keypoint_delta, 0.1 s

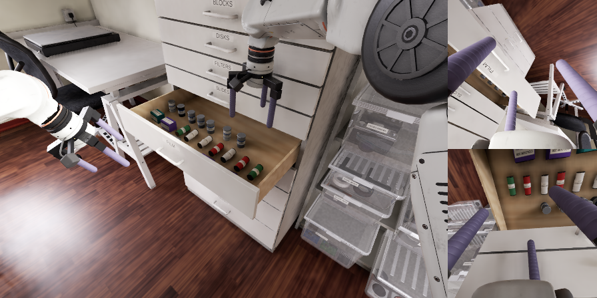R 92 339 565, 0 100 0, -100 0 -2, 116. L -314 418 464, 35 90 27, -82 43 -37, 116. Camera 1241, 0 65 76, 100 0 0

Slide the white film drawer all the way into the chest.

R500500500500501500500500500 L524536508528500515502472529
